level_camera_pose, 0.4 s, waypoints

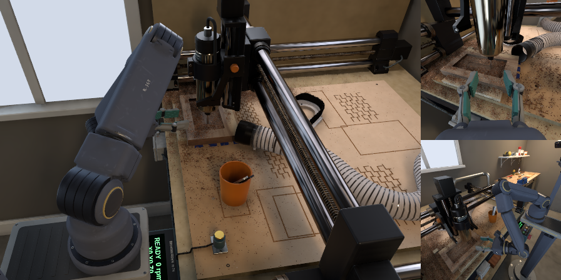R -85 617 803, 84 23 49, 50 0 -87, 52. Camera 681, 0 65 76, 100 -1 0
R479654451584523549550500413052

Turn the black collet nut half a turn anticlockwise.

R477653449583522551552500415096
